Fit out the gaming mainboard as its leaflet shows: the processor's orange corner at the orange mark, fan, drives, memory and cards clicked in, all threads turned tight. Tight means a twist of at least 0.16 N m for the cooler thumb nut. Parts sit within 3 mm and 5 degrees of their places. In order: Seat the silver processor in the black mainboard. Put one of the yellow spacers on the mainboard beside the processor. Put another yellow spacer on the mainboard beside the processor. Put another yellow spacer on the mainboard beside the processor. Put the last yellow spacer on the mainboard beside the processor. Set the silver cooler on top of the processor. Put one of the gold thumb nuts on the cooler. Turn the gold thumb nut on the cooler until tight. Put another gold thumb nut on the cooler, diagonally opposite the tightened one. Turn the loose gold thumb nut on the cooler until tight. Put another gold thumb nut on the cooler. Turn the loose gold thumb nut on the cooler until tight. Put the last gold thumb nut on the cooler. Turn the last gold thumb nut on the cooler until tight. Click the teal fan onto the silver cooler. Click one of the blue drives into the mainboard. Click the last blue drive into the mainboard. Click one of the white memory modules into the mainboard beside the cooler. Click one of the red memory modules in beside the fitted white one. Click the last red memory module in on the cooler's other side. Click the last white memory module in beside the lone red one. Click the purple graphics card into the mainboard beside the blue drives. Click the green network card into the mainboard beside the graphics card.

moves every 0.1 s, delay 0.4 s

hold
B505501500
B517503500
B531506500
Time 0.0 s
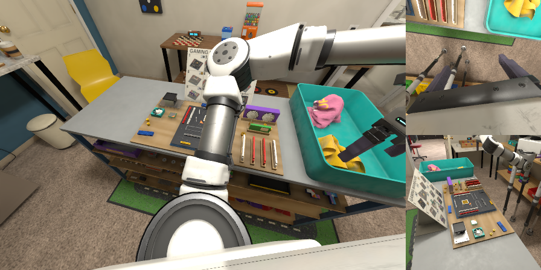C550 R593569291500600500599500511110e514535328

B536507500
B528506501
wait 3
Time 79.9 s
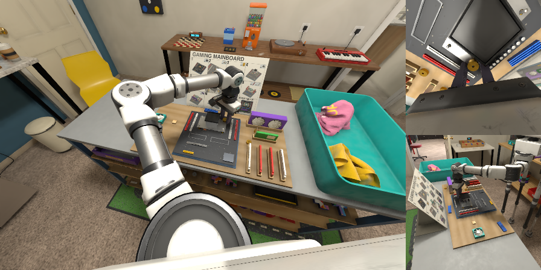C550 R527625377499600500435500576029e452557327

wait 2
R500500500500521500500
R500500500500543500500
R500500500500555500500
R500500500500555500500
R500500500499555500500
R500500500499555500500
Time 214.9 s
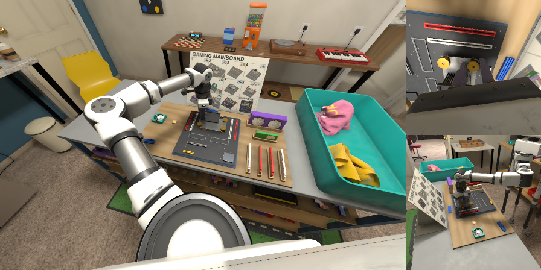C550 R498625384499600500491500600029e438562318

R500499500500555500495
R500499500499555500500
R500499500499555500500
R500499500499556500500
R500499500500552500510
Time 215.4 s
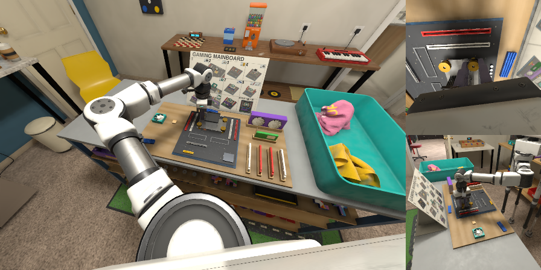C550 R498625384499600500516500599023e437563317

R499499500500534500506
R499499500500513500500
R500500500500495500500
R500501500500486500500
R500500500500482500500
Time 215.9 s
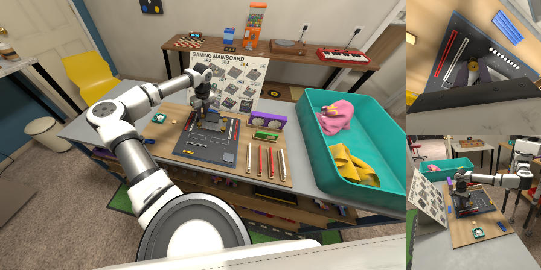C550 R498625384499600500590501544023e437565318

R500500500500482500500
R500500500500482500500
R500500500500480500500
R500500500500467500500
R500500500500454500500
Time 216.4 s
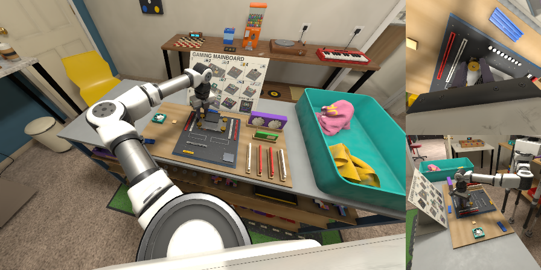C550 R498625384499600500590501544029e437565318

R500500500500447500500
R500500500500445500500e500497499
R500500500500445500500
R500500500501448500489
R500500500501466500500
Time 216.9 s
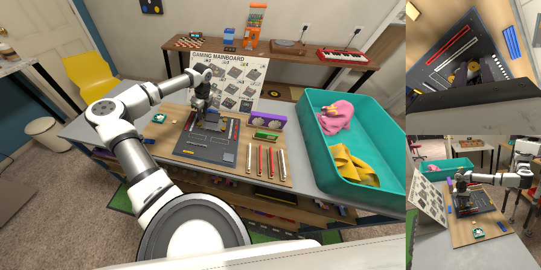C550 R498625384499600500554501584029e437564318

R500500499500490500500
R500500501500519500500
R500500500500541500500
R500500500500553500500
R500500500500492500500
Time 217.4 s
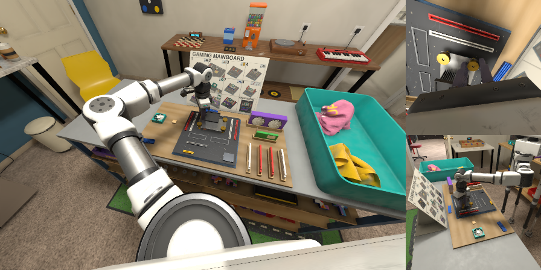C550 R498625384499600500472500596024e437561317

hold
hold
R500500500500497500493
hold
hold
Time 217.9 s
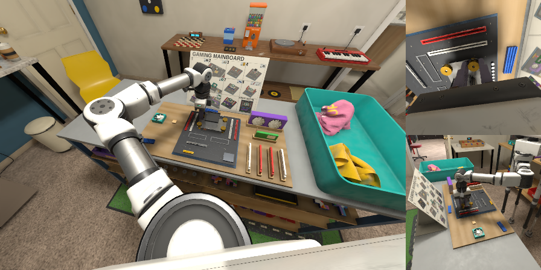C550 R498625384499600500511500599025e437562317

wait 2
R500500500500503500500
R500500500500505500500
R500500500500507500500
R500500500500508500500
R500500500500506500500
hold
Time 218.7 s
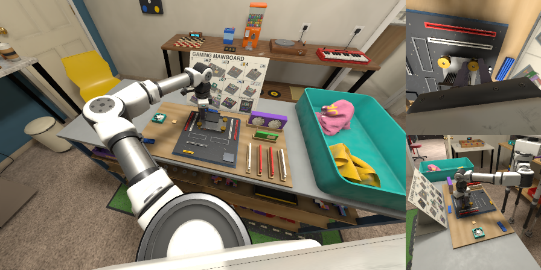C550 R498625384499600500491500600023e437562317

hold
R500500500500501500510
R500500500500501500506
hold
hold
hold
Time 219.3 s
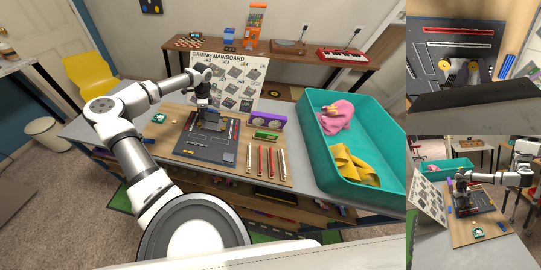C550 R498625384499600500498500600023e437562317

hold
R500498500
R499486500
R496474500500501500500
R481469502500503500500
R464475504500505500540
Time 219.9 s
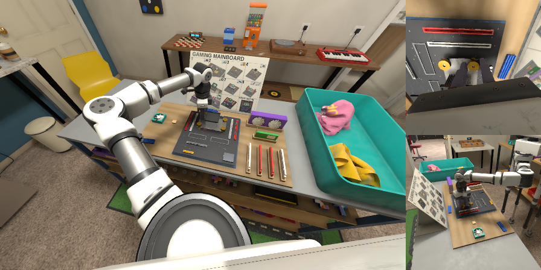C550 R498625384499600500499500600029e437562317

R450489505500506500540
R445502505500507500540
R443510505500508500540
R443512506500508500540
R443512506500507500529
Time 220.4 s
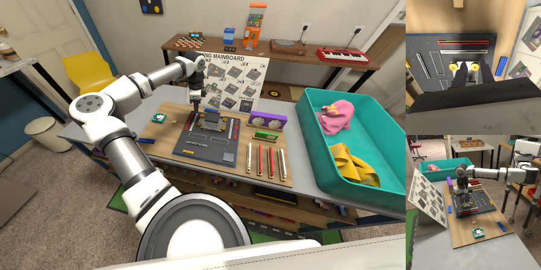C550 R488613385499600500504500600029e435557314

R443511506500507500500
R443511506500508500500
R445513506500507500500
R457516505500506500500
R471517503
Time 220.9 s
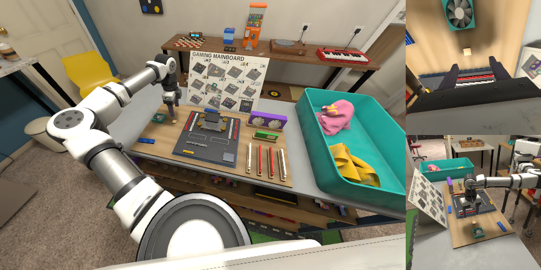C550 R460618388500600500517500599069e426561305

R487511501
R496504500500501501500
R500500500
hold
hold
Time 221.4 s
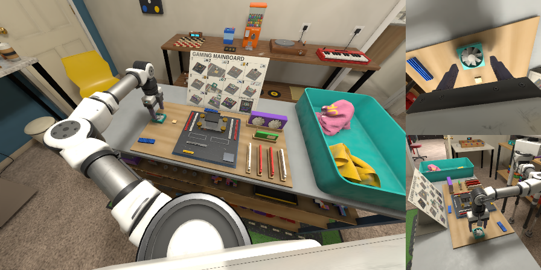C550 R439625391501600500526500596074e422566302

R500507500500498500500
R500515499500497500500
R500519499
R500516499
R500509500
hold
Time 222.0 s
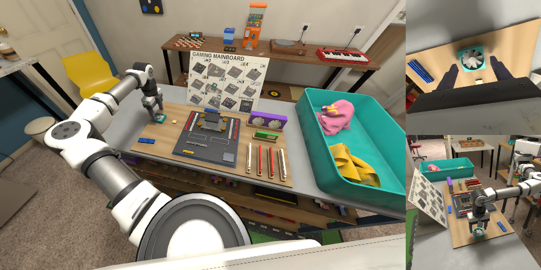C550 R438627391500600500527500596074e422567302

hold
R500500500500500500460
R500500500500500500460
R500500500500500500460
hold
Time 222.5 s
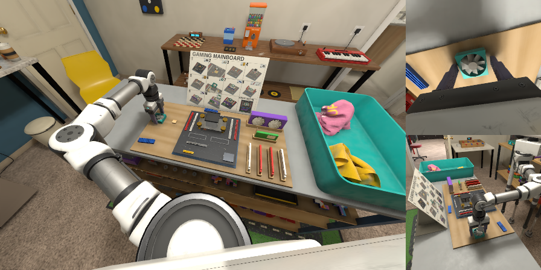C550 R438633390500600499525501597074e422570302

R500500500501500500460
R500500500500500500490
R500498500500500500490
R501488500500500500490
R505476498
R520469495
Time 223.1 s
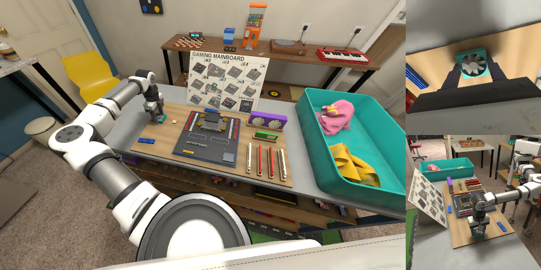C550 R438633390500600500525500597059e421570301

R535470492
R546474490
R549478488
R551481488
R551481489
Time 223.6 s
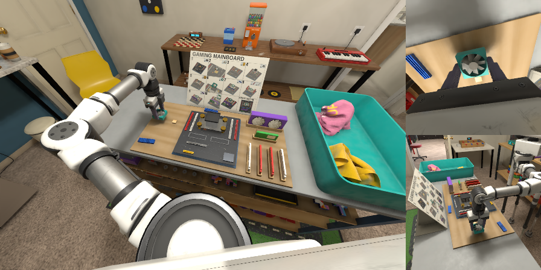C550 R443624389500600500525500597059e422566301

R551481489
R550481489
R550481489
R550482489
R551484488
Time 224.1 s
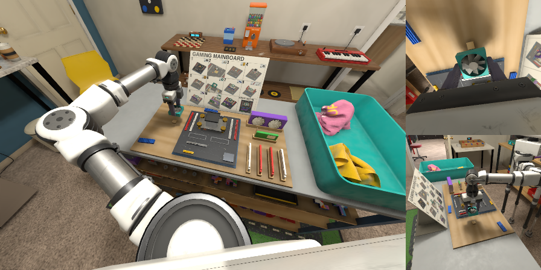C550 R467613383500600500525500597059e424559303

R552488488
R552496488
R549504490
R535514492
R520519496
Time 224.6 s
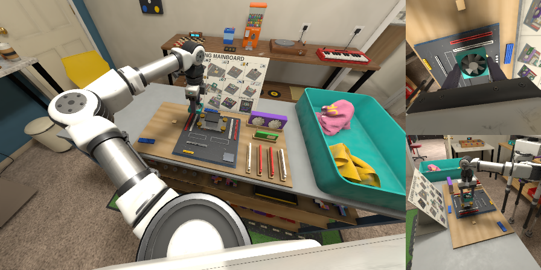C550 R493604377500600500525500597059e432552309

R507515498
R502506500
hold
hold
hold
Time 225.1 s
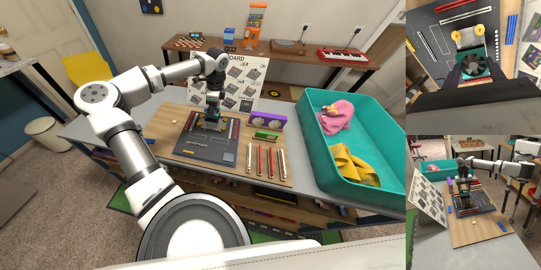C550 R511609373500600500525500597059e440552317

hold
R499502500
R499504499
R499506499
R499506499
R500506500
R500506500
R500506500
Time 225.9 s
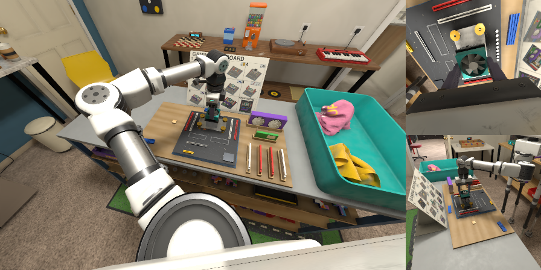C550 R511610373500600500525500597059e440553317

R500507500
R500509500
R500512500
R500514500499499500500
R500516500
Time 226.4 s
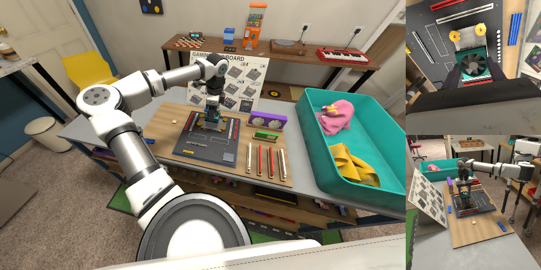C550 R511612373500600500525500597059e439554317

R500501501500500500500
hold
hold
hold
hold
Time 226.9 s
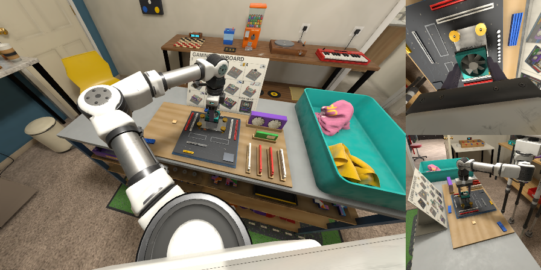C550 R511613374500600500525500597059e440555318

hold
R500500500
R500498500
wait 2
R500498500500499500510
R500498500500499500509
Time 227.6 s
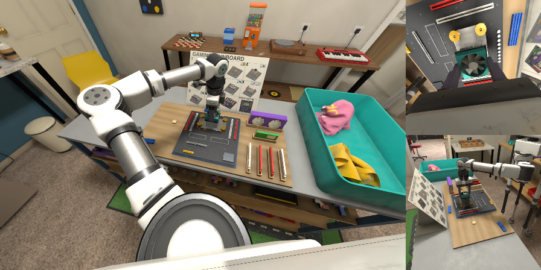C550 R511612373500600500525500597059e439554317

hold
hold
hold
hold
R500494500
R500482500
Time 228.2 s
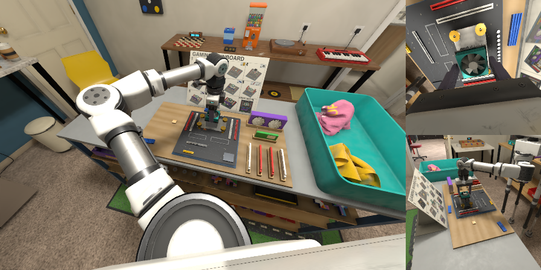C550 R511612373500600500524500597069e439554317

R500469505500501500500
R500460514500502500500
R500465528500503500462
R500480542500504500500
R500500550500505501500
R500516550500505501500
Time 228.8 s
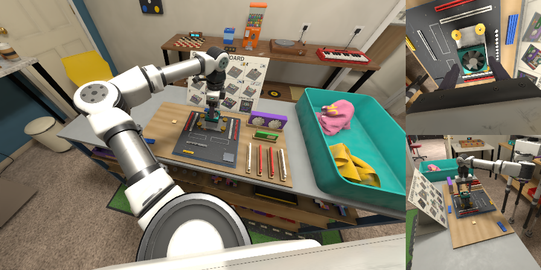C550 R511607373500600500524500597068e440551317

R500530544501505500500
R499540536501504500500
R499548526
R499552518501501500500
R499548510501501500500
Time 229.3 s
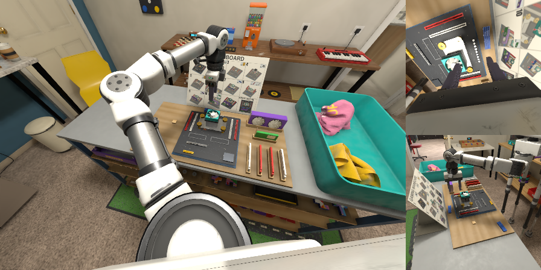C550 R511598393500600499531501595051e453551325

R500538505
R501525501
R500512500
hold
hold
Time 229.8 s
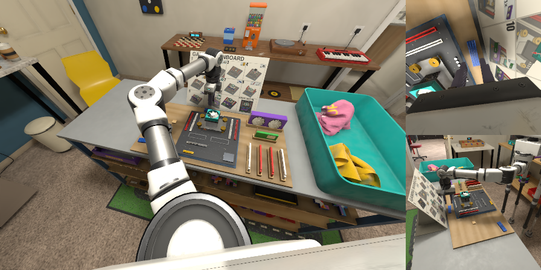C550 R510621405500600499535501594030e459563331

hold
R501507499
R502514499500499500500
R502517499
R501514500
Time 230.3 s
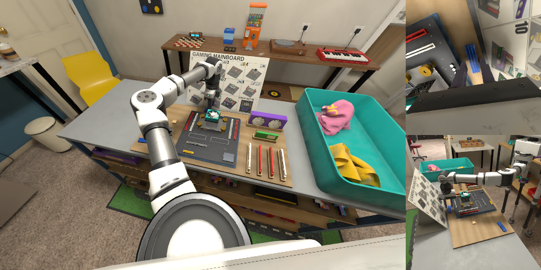C550 R511627406500600500535500594030e459566332

R500508500
hold
R500500500
R500500500500500500470
hold
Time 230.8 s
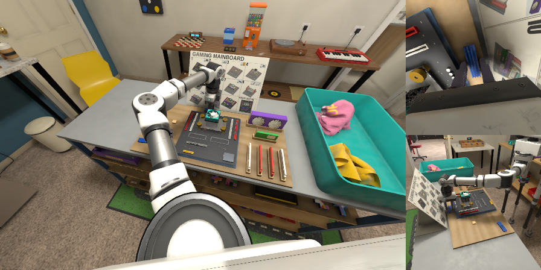C550 R511634405500600500535500594030e459569332

hold
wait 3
R500493499
R500479498
R497465491
R493457480500499500500
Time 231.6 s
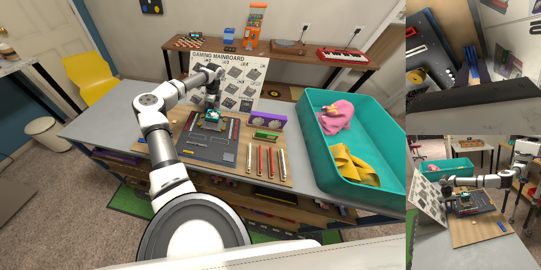C550 R511634405500600500535500594021e459569332

R489455470500498500500
R488454466500498500500
R486460462499498500500
R484469457499498500500
R482482452499497500500
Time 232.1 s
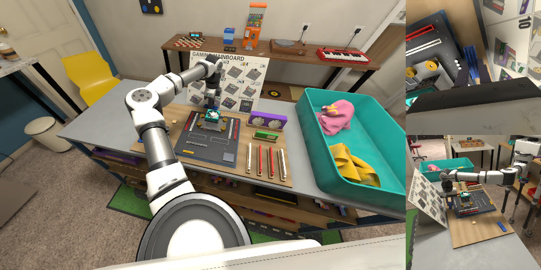C550 R510622401500600500534500594021e455563329

R481493448499497500500
R481506447499497500500
R481518449499497500500
R484531456499497500500
R487542464
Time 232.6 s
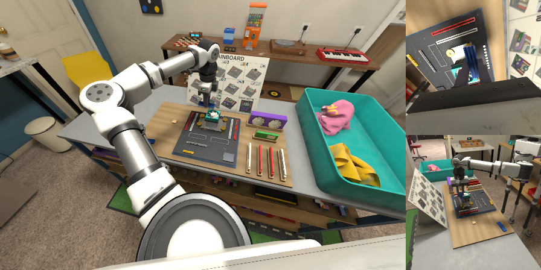C550 R502604382500600501530499595021e440552317

R491544474499499500500
R494538484
R497525493
R499512497
hold
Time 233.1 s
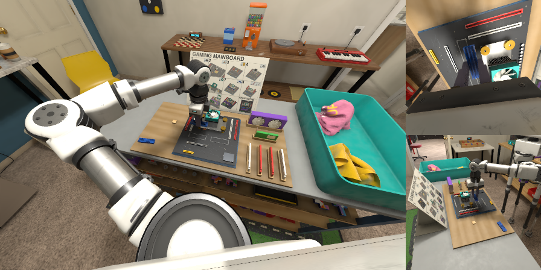C550 R494615359499600501526499597021e424555301

R500500500
hold
hold
hold
R500500501500499499500
